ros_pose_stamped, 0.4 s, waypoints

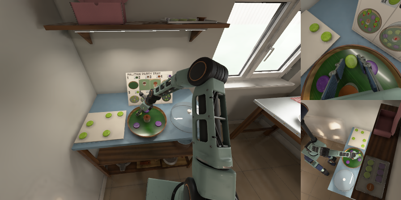R 561 299 31, 19 46 -87, 92 -39 -1, 48. Camera 3 144 673, 74 8 -66, 11 -99 0
pose: {position: {x: 0.5613, y: 0.2994, z: 0.0313}, orientation: {x: -0.805, y: -0.534, z: -0.214, w: 0.146}}
gripper: {position: 0.0476}

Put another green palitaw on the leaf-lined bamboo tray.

pose: {position: {x: 0.5612, y: 0.2994, z: 0.0309}, orientation: {x: -0.805, y: -0.534, z: -0.214, w: 0.146}}
gripper: {position: 0.0597}
